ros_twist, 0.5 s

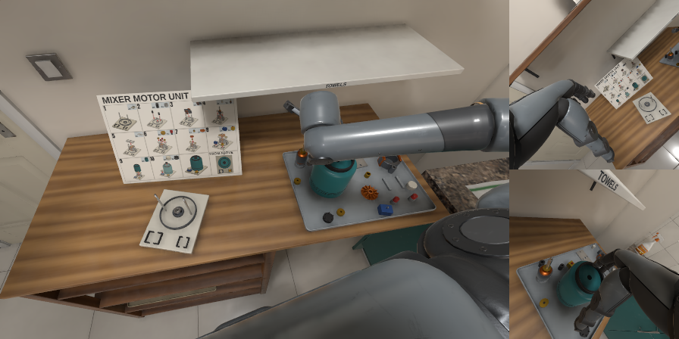R 448 -356 1101, -1 1 -100, 24 -97 -1, 96, tips 17 -12 122, 29 106 123, 6 107 125, -13 40 67. L 390 328 1487, 0 1 -100, -94 35 0, 96, tips 17 13 122, 29 -106 123, 6 -107 125, -18 -107 121. Base. Head -20 54. Camera 119 -25 1590, 56 -20 -80, -34 -94 0

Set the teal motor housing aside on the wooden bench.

right_twist: {linear: {x: -0.018, y: -0.085, z: -0.039}, angular: {x: 0.00, y: 0.00, z: -0.30}}
right_gripper: {position: 0.096}
right_thumb: {thumb_x: 0.000, thumb_y: 0.000, thumb_z: 0.000}
right_index: {index_x: 0.000, index_y: 0.000, index_z: 0.000}
right_middle: {middle_x: 0.000, middle_y: 0.000, middle_z: 0.000}
right_ring: {ring_x: 0.000, ring_y: 0.000, ring_z: 0.000}
left_twist: {linear: {x: 0.000, y: 0.000, z: 0.000}, angular: {x: 0.00, y: 0.00, z: 0.00}}
left_gripper: {position: 0.096}
left_thumb: {thumb_x: 0.000, thumb_y: 0.000, thumb_z: 0.000}
left_index: {index_x: 0.000, index_y: 0.000, index_z: 0.000}
left_middle: {middle_x: 0.000, middle_y: 0.000, middle_z: 0.000}
left_ring: {ring_x: 0.000, ring_y: 0.000, ring_z: 0.000}
cmd_vel: {linear: {x: 0.000, y: 0.000}, angular: {z: 0.000}}
head: {pan: 0.00, tilt: 0.00}
